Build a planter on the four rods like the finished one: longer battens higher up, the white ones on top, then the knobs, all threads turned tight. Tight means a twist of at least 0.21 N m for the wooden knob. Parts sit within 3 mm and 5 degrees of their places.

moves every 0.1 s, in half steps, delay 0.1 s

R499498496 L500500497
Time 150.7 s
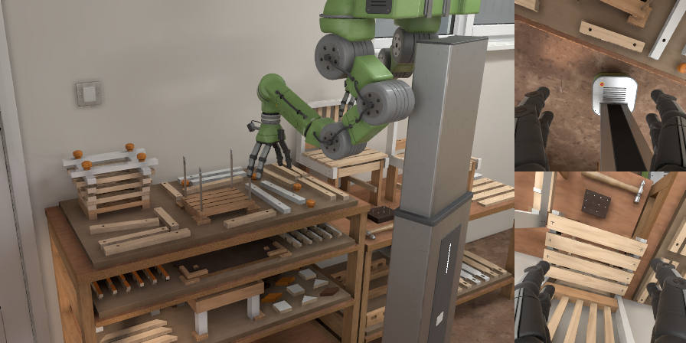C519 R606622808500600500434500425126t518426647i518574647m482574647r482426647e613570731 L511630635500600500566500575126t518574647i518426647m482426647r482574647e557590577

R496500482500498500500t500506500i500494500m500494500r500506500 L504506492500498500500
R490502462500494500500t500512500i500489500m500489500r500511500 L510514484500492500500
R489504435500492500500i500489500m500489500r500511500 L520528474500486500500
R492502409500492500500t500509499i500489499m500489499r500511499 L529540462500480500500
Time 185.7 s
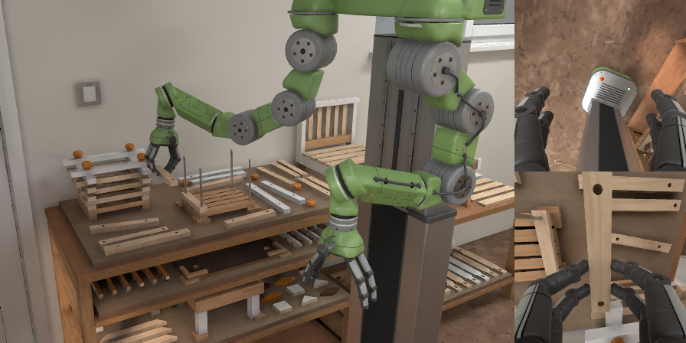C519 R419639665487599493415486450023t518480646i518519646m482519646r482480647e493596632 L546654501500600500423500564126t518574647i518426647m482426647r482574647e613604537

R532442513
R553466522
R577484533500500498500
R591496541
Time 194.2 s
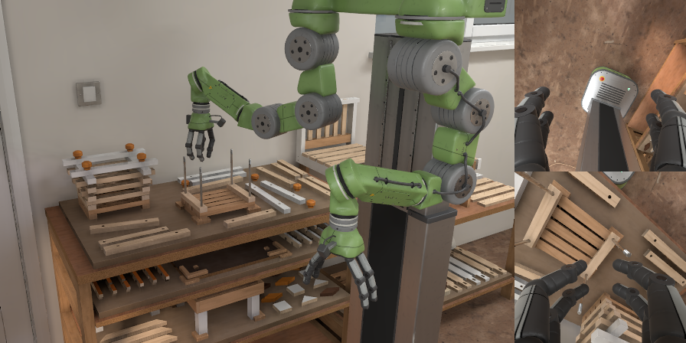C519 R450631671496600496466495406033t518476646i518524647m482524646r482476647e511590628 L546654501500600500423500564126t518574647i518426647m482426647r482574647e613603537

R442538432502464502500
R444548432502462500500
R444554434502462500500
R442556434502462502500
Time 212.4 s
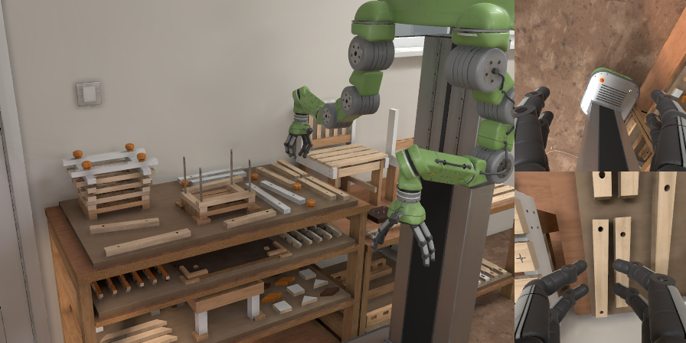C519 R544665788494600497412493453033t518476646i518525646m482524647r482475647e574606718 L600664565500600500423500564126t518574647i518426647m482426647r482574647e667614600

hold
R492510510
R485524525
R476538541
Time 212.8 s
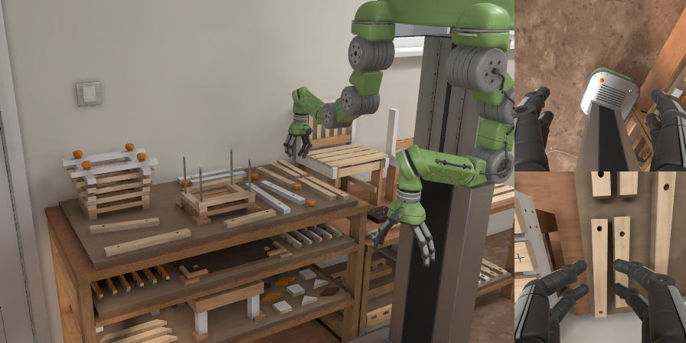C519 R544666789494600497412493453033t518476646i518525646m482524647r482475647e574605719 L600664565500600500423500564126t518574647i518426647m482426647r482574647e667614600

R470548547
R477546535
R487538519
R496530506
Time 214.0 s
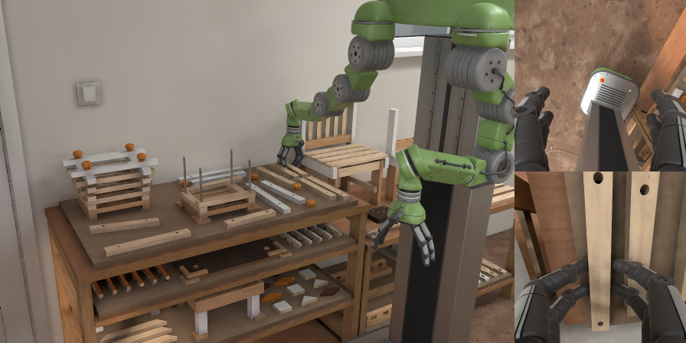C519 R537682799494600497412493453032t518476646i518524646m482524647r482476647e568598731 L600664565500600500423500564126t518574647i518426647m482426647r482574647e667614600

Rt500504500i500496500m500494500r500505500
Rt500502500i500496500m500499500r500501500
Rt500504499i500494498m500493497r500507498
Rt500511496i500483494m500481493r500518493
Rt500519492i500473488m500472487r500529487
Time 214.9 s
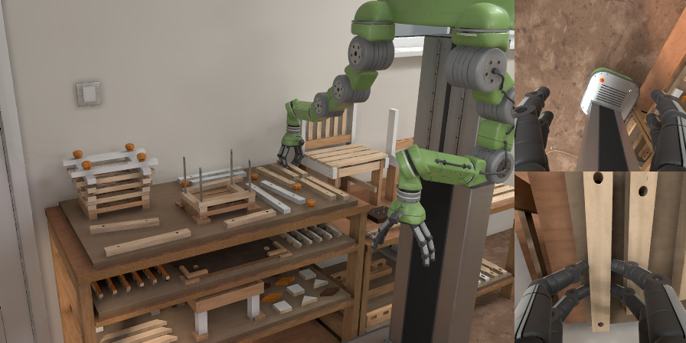C519 R537680799494600497412493453022t518481646i518519646m482518646r482481646e568599730 L599664565500600500423500564126t518574647i518426647m482426647r482574647e667614600

R468434453500480500500
R455440434502470500500
R445450422502464498500
R441456416500462498500
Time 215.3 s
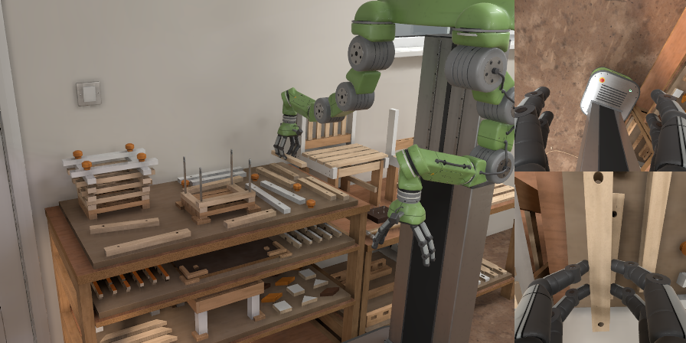C519 R531666790494600498419494441022t518481646i518519646m482518646r482481646e568603722 L600664565500600500423500564126t518574647i518426647m482426647r482574647e667614600

R441454418498462498500
R443456418498460500500
R443456418500460500500
R443456416500460498500
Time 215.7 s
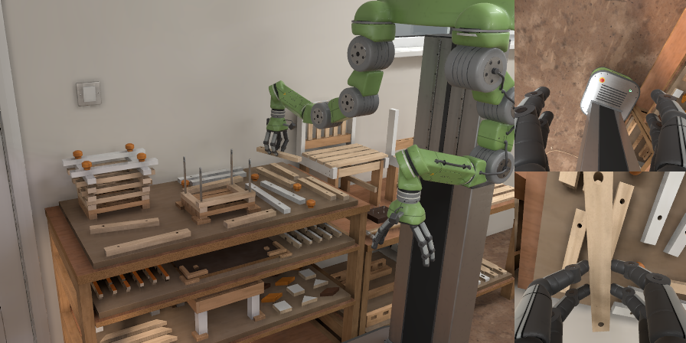C519 R519657773496600497439495421022t518481646i518519646m482518646r482481646e564604711 L599664565500600500423500564126t518574647i518426647m482426647r482574647e667614600

R441454416498460498500
R441456416498462500500
R443456418498462500500
R443456418498460500500
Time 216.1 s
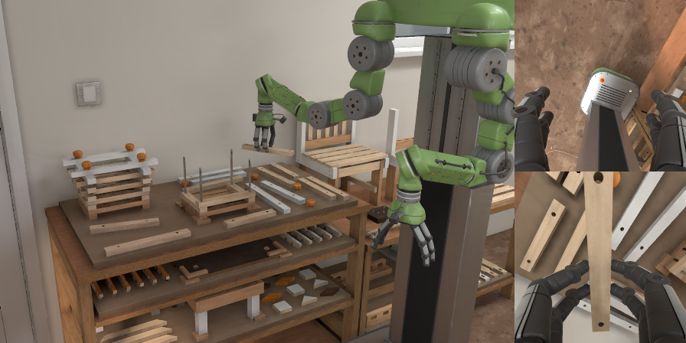C519 R506647755498600497464496407022t518481646i518519646m482518646r482481646e560602703 L599664565500600500423500564126t518574647i518426647m482426647r482574647e667614600

R443456418500460500500
R445456418500462498500
R445454418498462498500
R443454420498462500500e469454475 Le500502500
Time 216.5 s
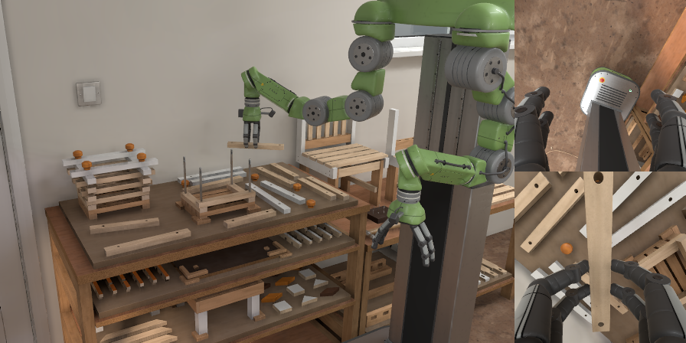C519 R494638737500600497493497400022t518481646i518519646m482518646r482481646e555596697 L599664565500600500423500564126t518574647i518426647m482426647r482574647e667614600

R443460420498462500500e471452475 Le500504500
R445468420498462500500e467462475 Le500504500
R445478418498462500500
R445492418498462502500
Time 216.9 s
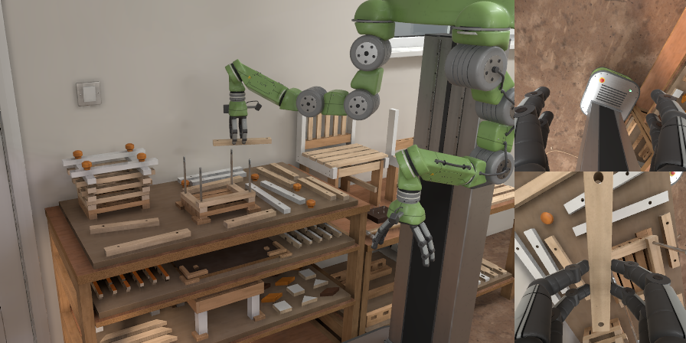C519 R481630720502600496522496402022t518481646i518519646m482518646r482481646e548587692 L599664565500600500423500564126t518574647i518426647m482426647r482574647e667614600

R447500422498464502500
R457502438498470500500
R470502455498478500500
R487502475498488502500
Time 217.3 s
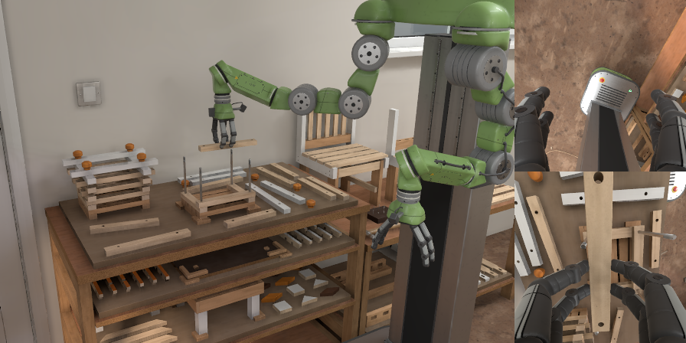C519 R469630704503600495546494412022t518481646i518519646m482518646r482481646e540585686 L599664565500600500423500564126t518574647i518426647m482426647r482574647e667614600

hold
hold
hold
hold
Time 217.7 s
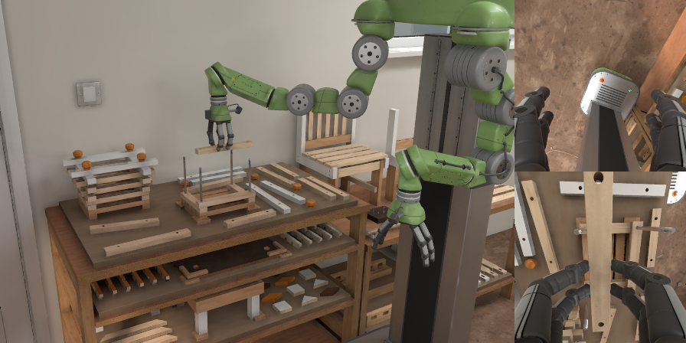C519 R467630701503600495551494414022t518481646i518519646m482518646r482481646e539585685 L599664565500600500423500564126t518574647i518426647m482426647r482574647e667614600

hold
hold
R504496500
hold
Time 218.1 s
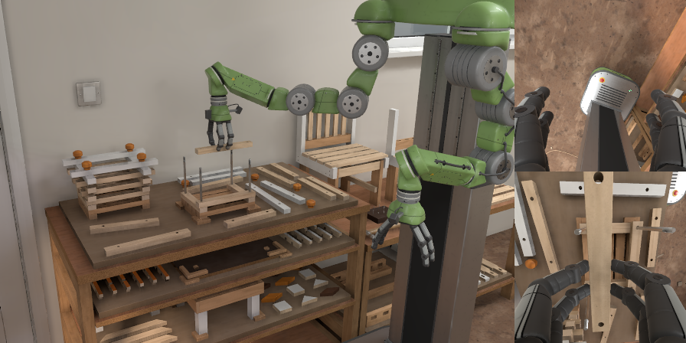C519 R467630701503600495551494414022t518481646i518519646m482518646r482481646e538585685 L599664565500600500423500564126t518574647i518426647m482426647r482574647e667614600

hold
hold
hold
R488498500
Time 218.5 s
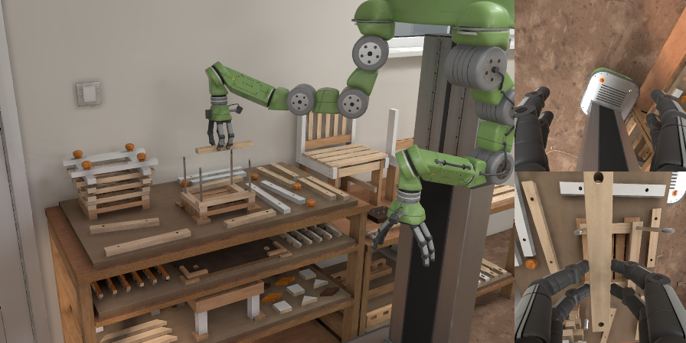C519 R467630701503600495551494414022t518481646i518519646m482518646r482481646e539585685 L599664565500600500423500564126t518574647i518426647m482426647r482574647e667614600

R472500499502500500500
R460500498
R456500498
R456500498502500502500
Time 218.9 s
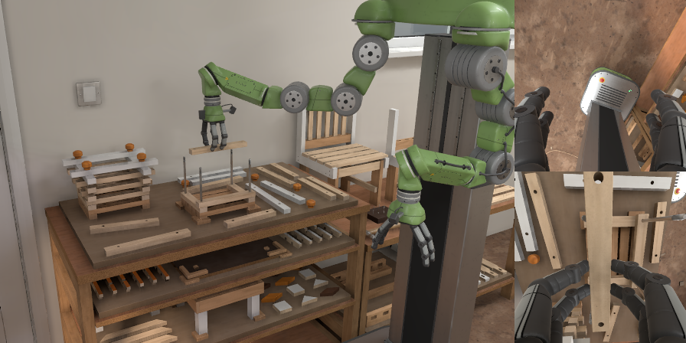C519 R460631701503600495551494414022t518481646i518519646m482518646r482481646e533583686 L599664565500600500423500564126t518574647i518426647m482426647r482574647e667614600

R462500498
R476500497
R488500498
R496504500
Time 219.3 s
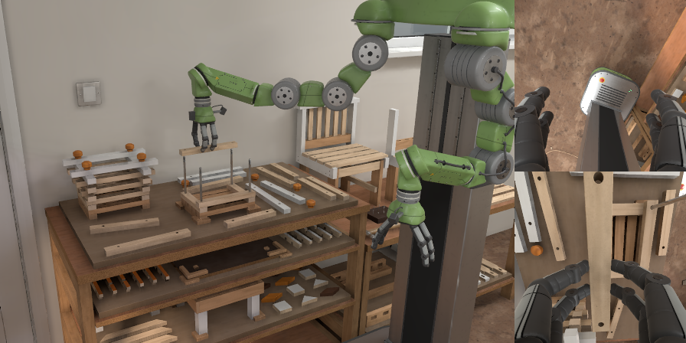C519 R453631701503600496551495414022t518481646i518519646m482518646r482481646e526580686 L599664565500600500423500564126t518574647i518426647m482426647r482574647e667614600

R502508500
R502510500
R502512498
R502512498
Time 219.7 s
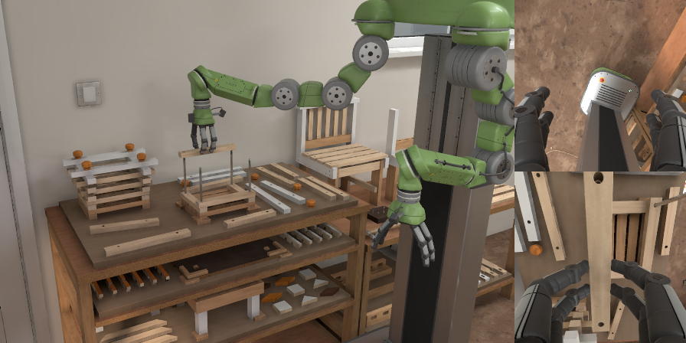C519 R452634701503600496551495414022t518481646i518519646m482518646r482481646e525580686 L599664565500600500423500564126t518574647i518426647m482426647r482574647e667614600

R504510500
hold
hold
hold
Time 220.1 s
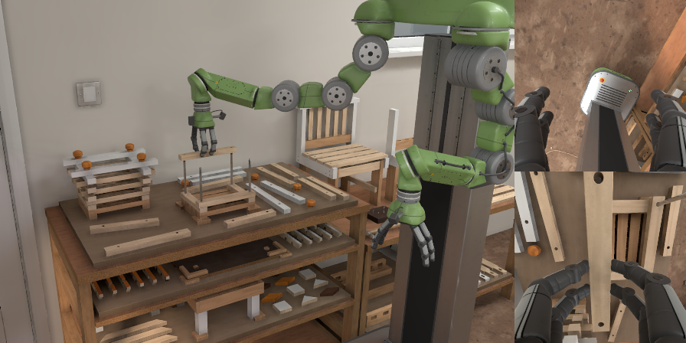C519 R452636701503600496551495414022t519481646i518519646m482518646r482481646e526582686 L599664565500600500423500564126t518574647i518426647m482426647r482574647e667614600

hold
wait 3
R504512498
R504528498
R504536498
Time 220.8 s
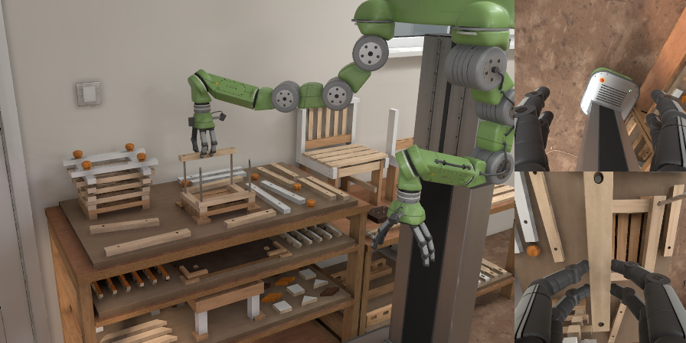C519 R452637701503600496551496414022t519481646i518519646m482518646r482481646e526582686 L599664565500600500423500564126t518574647i518426647m482426647r482574647e667614600

R504540500
R502540500500500500500
R504538500
R504536498
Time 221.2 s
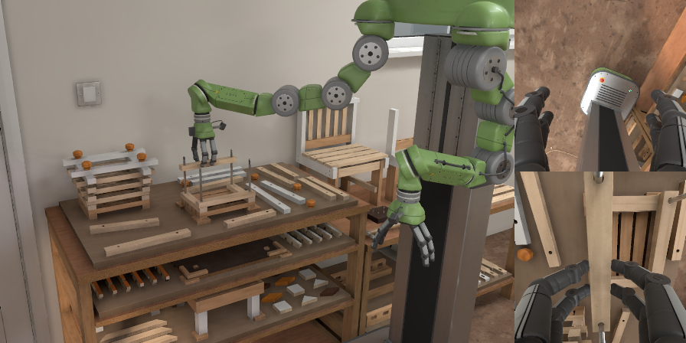C519 R452647701503600496551495414022t519481646i518519646m482519646r482481646e526586686 L599664565500600500423500564126t518574647i518426647m482426647r482574647e667614600

R504538498
R502538498
R504538500
R502538500
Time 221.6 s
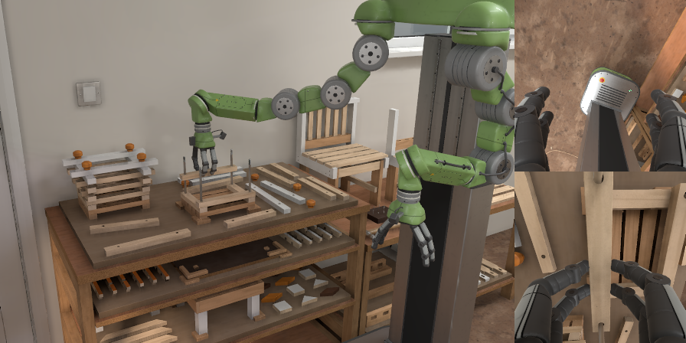C519 R452656701503600496551495414022t519481646i518519646m482519646r482481646e526589686 L599664565500600500423500564126t518574647i518426647m482426647r482574647e667614600

R502538500
R504536500
R504534498
R504528500
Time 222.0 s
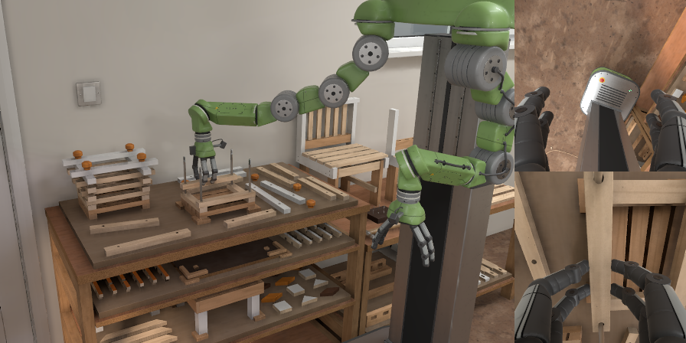C519 R453664701503600496551495414022t519481646i518519646m482519646r482481646e526590686 L599664565500600500423500564126t518574647i518426647m482426647r482574647e667614600

R502518500
R502508498
hold
hold
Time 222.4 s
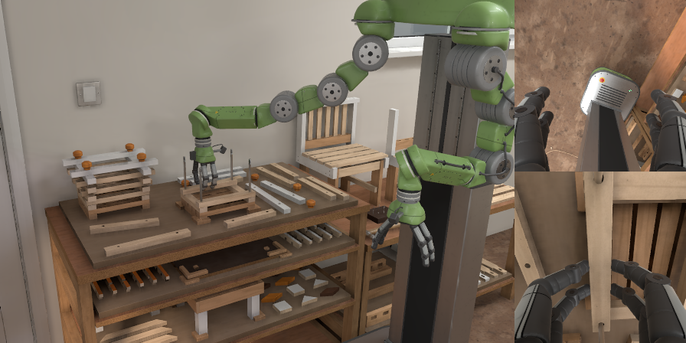C519 R452668701503600496551495414022t519481646i518519646m482519646r482481646e525591686 L599664565500600500423500564126t518574647i518426647m482426647r482574647e667614600

hold
R504498500t500510497i500486495m500486495r500515495
Rt500499500i500499500m500499500r500501500
Ri500501500m500501500r500499500
Rt500499500i500501500m500501500r500499500
Rt500499500i500502500m500502500r500499500
Rt500498500i500502500m500502500r500498500
Rt500496500i500504500m500504500r500496500
Ri500503500m500503500
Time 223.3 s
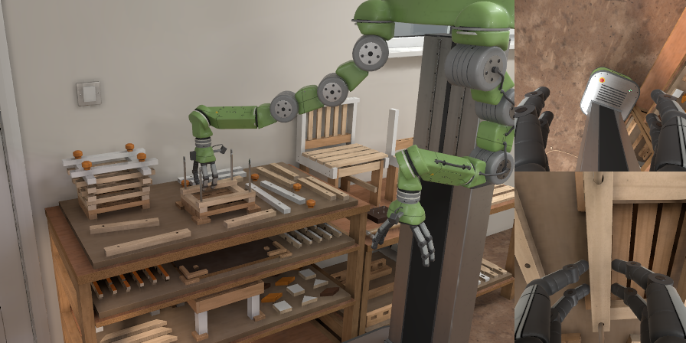C519 R452668701503600496551495414029t519478646i518522646m482522647r482477647e525591686 L599664565500600500423500564126t518574647i518426647m482426647r482574647e667614600

Ri500503500m500504500
Rt500499500
R502486498t500499500r500499500
R504468496i500501500
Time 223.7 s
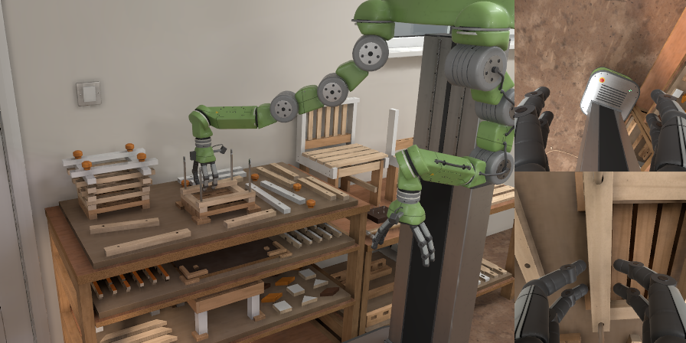C519 R453668701503600496551495414035t519475646i518525646m482526647r482474647e525591686 L599664565500600500423500564126t518574647i518426647m482426647r482574647e667614600

R508458488
R513462471502500500500
R522474449502498502500
R535488427504498502500
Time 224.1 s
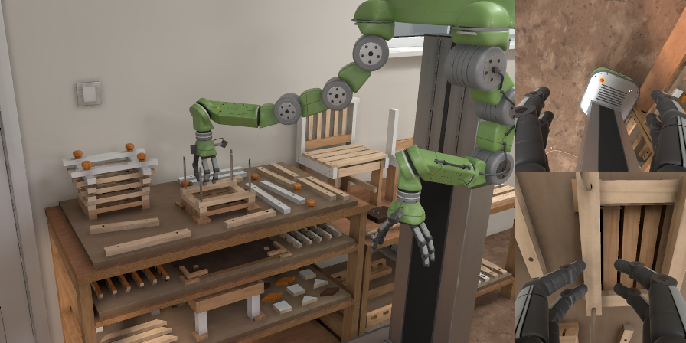C519 R454661696502600497551497414036t519474646i518526646m482526647r482474647e528593684 L599664565500600500423500564126t518574647i518426647m482426647r482574647e667614600

R547496414504498502500
R556498412504498502500
R567500417504498502500
R575502425504498502500
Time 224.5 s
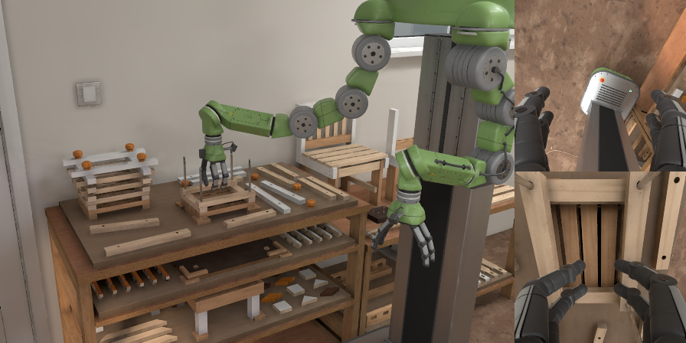C519 R462660681500600500552500415036t519474646i518526646m482526647r482474647e539602675 L599664565500600500423500564126t518574647i518426647m482426647r482574647e667614600

R581502437502498502500
R588504446502498502500
R592512454504496502500
R597522464504496502500
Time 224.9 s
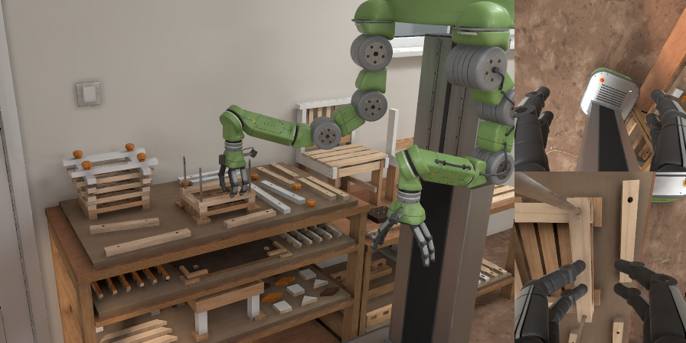C519 R482661665497600503554504416036t519474646i518526646m482526647r482474647e557610670 L599664565500600500423500564126t518574647i518426647m482426647r482574647e667614600

R587524474
R565518485502500500500
R540512492
R518506497
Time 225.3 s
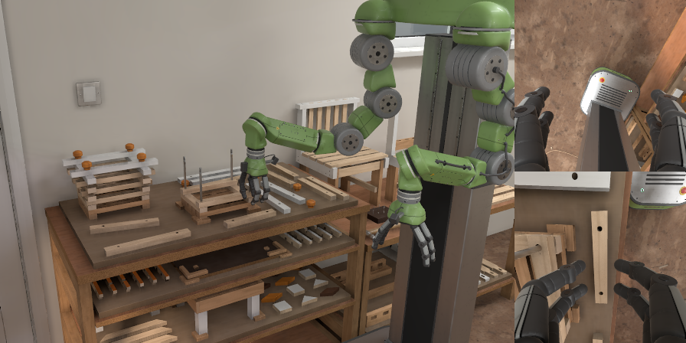C519 R498665661496600506555507417036t519474646i518526646m482526647r482474647e575615669 L600664565500600500423500564126t518574647i518426647m482426647r482574647e667614600

hold
hold
hold
hold
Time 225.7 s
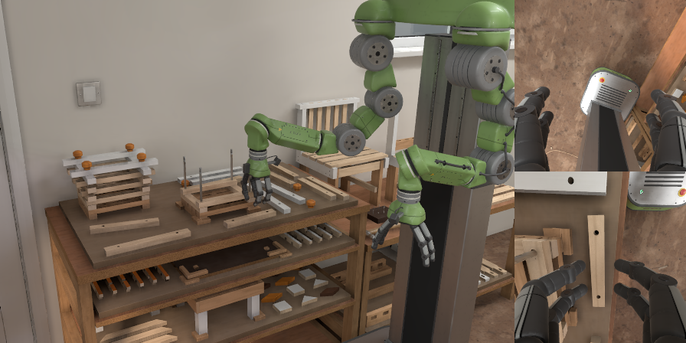C519 R499665660496600506555507417036t519474646i518526646m482526647r482474647e577615669 L599664565500600500423500564126t518574647i518426647m482426647r482574647e667614600

hold
R500502502
hold
R500500500
hold
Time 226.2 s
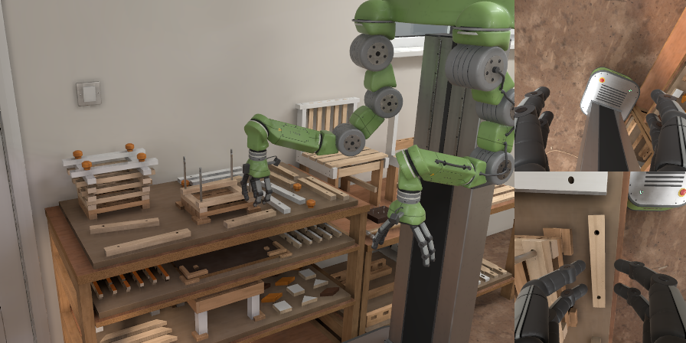C519 R499666660496600506555507417036t519474646i518526646m482526647r482474647e577615669 L599664565500600500423500564126t518574647i518426647m482426647r482574647e667614600

hold
R498520502
R494544506
R492560506
R492562506
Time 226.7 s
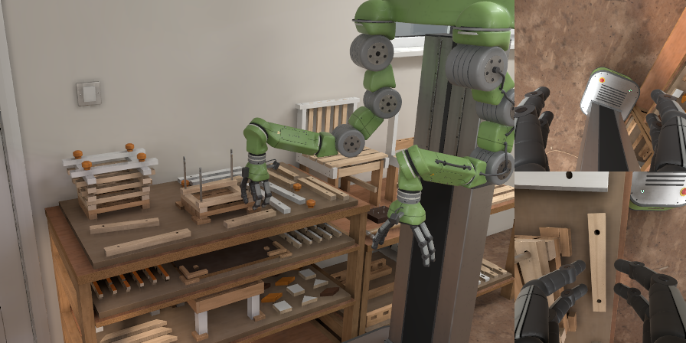C519 R498670661497600506555507417036t519474646i518526646m482526647r482474647e576617669 L600664565500600500423500564126t518574647i518426647m482426647r482574647e667614600

R498550504
R500532502
R502516500
hold
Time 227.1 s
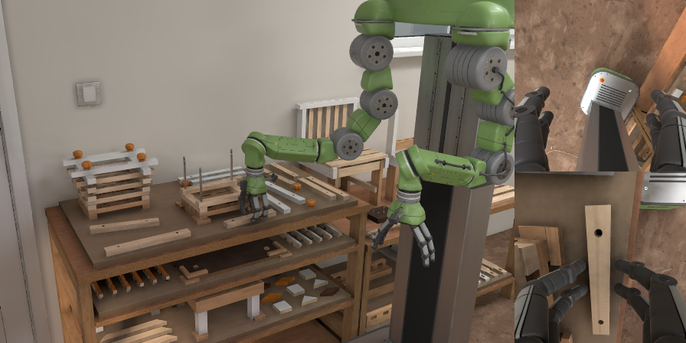C519 R497681662497600506555507417036t519474646i518526646m482526647r482474647e575619669 L599664565500600500423500564126t518574647i518426647m482426647r482574647e667614600

hold
hold
Rt500502500i500498500m500497500r500503500
Rt500504500i500495500m500495500r500505500
Rr500505500
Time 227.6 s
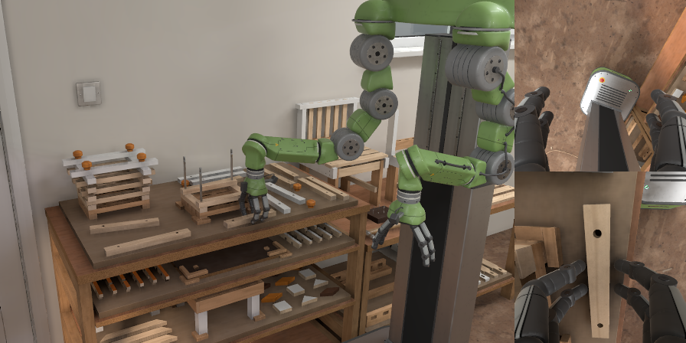C519 R497682662496600506555507417036t519474646i518526646m482526647r482474647e576619670 L599664565500600500423500564126t518574647i518426647m482426647r482574647e667614600

Rt500504500i500495500m500495500r500505500
Rt500504500i500495500m500495500r500505500
Rt500504500i500495500m500495500r500505500
Rt500502499i500496498m500495498r500505498
Rt500510496i500485494m500484493r500517493
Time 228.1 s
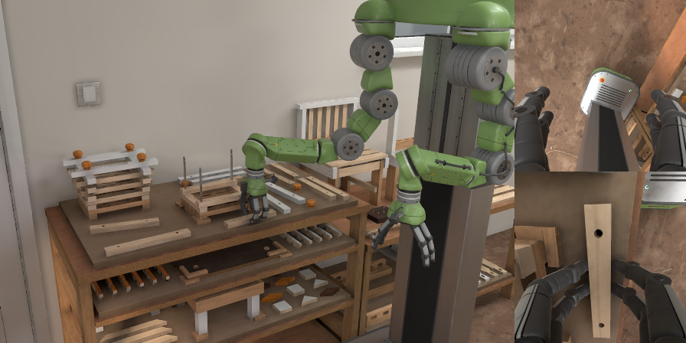C519 R497682662496600506555507417026t519479647i518521647m482521647r482479647e576619670 L599664565500600500423500564126t518574647i518426647m482426647r482574647e667614600

Rt500517493i500474489m500474488r500527488
Rt500520492i500472487m500471486r500530486
R500494500t500519492m500472487
R500476500
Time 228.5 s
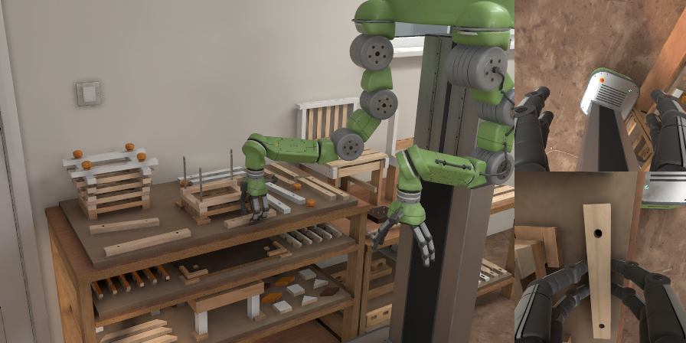C519 R497682662496600506555507417022t519481646i518519646m482519646r482481646e576619670 L599664565500600500423500564126t518574647i518426647m482426647r482574647e667614600

R498452500500496500500
R486428495500488500500
R472410491500480500500
R457412488500472498500
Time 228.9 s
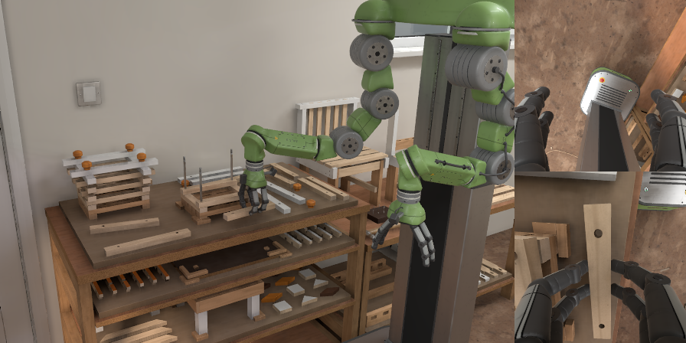C519 R496673661496600506558507419022t519481646i518519646m482519646r482481646e574617669 L599664565500600500423500564126t518574647i518426647m482426647r482574647e667614600

R447424486500468498500
R445430488500466498500
R446432490500464498500
R448434494498464500500
